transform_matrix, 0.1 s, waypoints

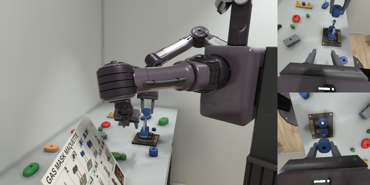R 510 -37 152, 0 0 -100, 86 50 0, 43. L 450 158 136, 33 -58 -74, -86 -50 1, 51. Base. Camera -264 904 536, 65 -73 -22, -74 -67 3
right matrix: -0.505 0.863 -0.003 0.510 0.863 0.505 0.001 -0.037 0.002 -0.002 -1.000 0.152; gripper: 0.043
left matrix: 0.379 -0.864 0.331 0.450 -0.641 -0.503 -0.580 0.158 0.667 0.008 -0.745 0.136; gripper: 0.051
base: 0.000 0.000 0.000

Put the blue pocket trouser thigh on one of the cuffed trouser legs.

right matrix: -0.504 0.864 -0.003 0.504 0.864 0.504 0.000 -0.029 0.002 -0.003 -1.000 0.147; gripper: 0.033
left matrix: 0.372 -0.864 0.340 0.451 -0.641 -0.504 -0.580 0.158 0.672 -0.002 -0.741 0.136
